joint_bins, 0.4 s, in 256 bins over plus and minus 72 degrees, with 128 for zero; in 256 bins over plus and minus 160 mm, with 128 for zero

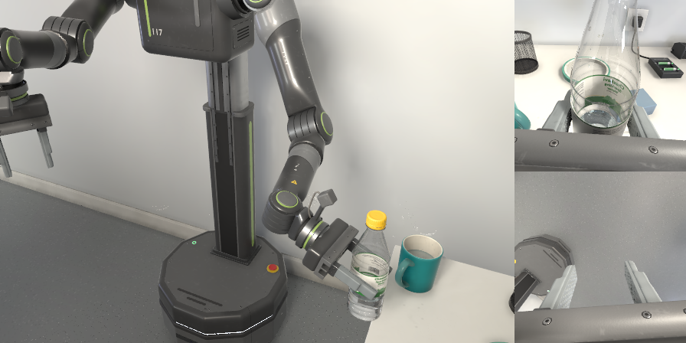R joints 77 -11 32 7 -104 151, 675 26 291, 1 -1 -100, 83 -56 1, 58. L joints 17 30 66 -44 -72 89, 525 647 129, 17 94 -30, 98 -18 0, 55. Torso joints 820. Camera 1107 704 673, -77 -38 -51, -43 90 -1

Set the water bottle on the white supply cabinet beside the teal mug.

128 128 129 128 128 128 135 143 134 91 129 131 145 118 128
